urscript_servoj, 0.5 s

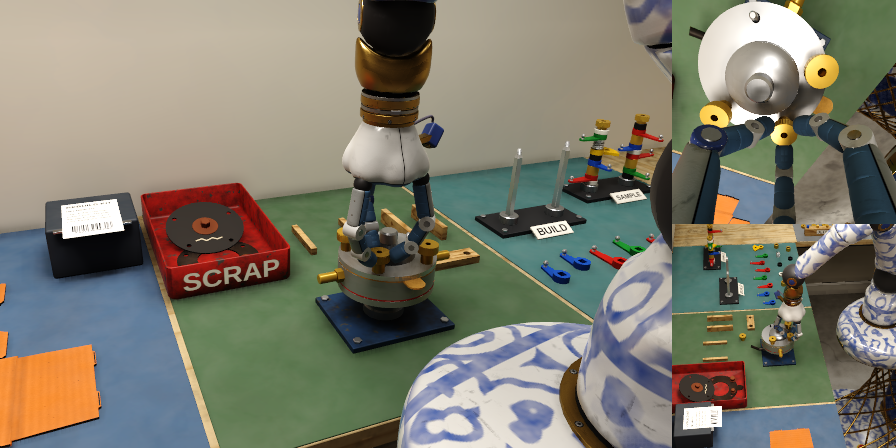R joints -41 24 -48 129 30 38 165, 404 -6 120, 0 0 -100, -97 24 0, 21, tips 0 -18 146, 16 9 145, -16 9 146. Torso joints 572. Base. Camera -65 379 429, 75 -52 -42, -56 -83 3
servoj([-0.7149, 0.4224, -0.8390, 2.2558, 0.5267, 0.6636, 2.8804])
rq_move(218)
set_thumb([0.000, -0.018, 0.146])
set_index([0.016, 0.009, 0.145])
set_middle([-0.016, 0.009, 0.146])
set_torso([0.572])
set_base([0.000, 0.000, 0.0000])

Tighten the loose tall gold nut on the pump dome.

servoj([-0.5634, 0.3628, -0.6533, 2.2509, 0.3745, 0.6361, 2.1996])
rq_move(210)
set_thumb([0.000, -0.021, 0.145])
set_index([0.018, 0.009, 0.145])
set_middle([-0.017, 0.011, 0.146])
